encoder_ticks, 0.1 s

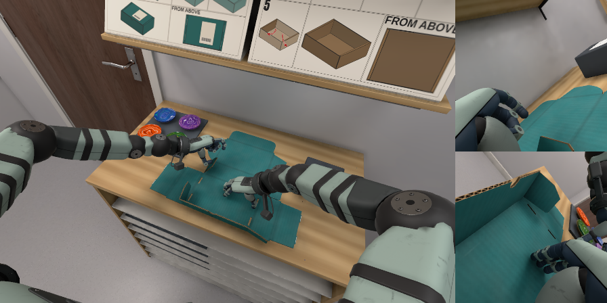R joints 98 24 47 86 12 -20 -101, 503 -48 13, 2 2 -100, 10 99 2, 81, tips 13 -8 102, 18 89 104, 3 90 105, -11 90 102. L joints 79 38 64 78 -14 -8 -72, 611 69 55, 17 -58 -79, -76 44 -49, 33, tips 12 -8 92, 12 -71 93, 5 -37 62, -9 -34 56. Torso joints 784. Base. Camera 153 -125 645, 62 22 -75, 36 -93 2
3167,2320,2577,3032,2183,1821,898,81,13,-8,102,18,89,104,3,90,105,-11,90,102,2942,2475,2772,2932,1889,1959,1224,33,12,-8,92,12,-71,93,5,-37,62,-9,-34,56,784,0,0,2048

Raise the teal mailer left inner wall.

3152,2307,2570,3015,2190,1818,897,81,12,-6,103,18,89,104,3,90,106,-11,90,102,2951,2503,2764,2923,1885,1920,1229,33,12,-8,92,13,-70,93,5,-36,62,-9,-34,56,783,0,0,2048
